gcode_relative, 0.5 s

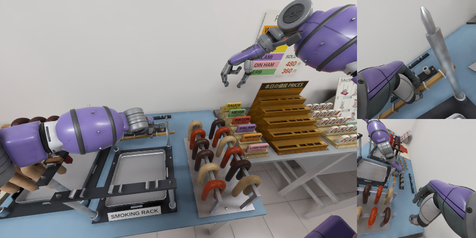R 509 -401 1116, 0 0 -100, 71 71 0, 30, tips 15 24 124, 24 70 125, 7 69 125, -10 40 66. L 594 -56 874, 5 -2 -100, -96 27 -6, 8, tips 16 -33 124, 24 -57 125, 7 -56 126, -10 -40 61. Base. Camera 168 -31 1313, 71 -28 -64, -37 -93 0

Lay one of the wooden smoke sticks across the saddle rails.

T1 G91 G1 X0.0 Y0.0 Z0.0 A0.0 B0.0 C0.0 S30.2
T2 G91 G1 X1.9 Y18.8 Z115.6 A0.0 B-0.1 C-1.2 S0.0
T2 M100 (ring) 0.0 -0.5 -3.1
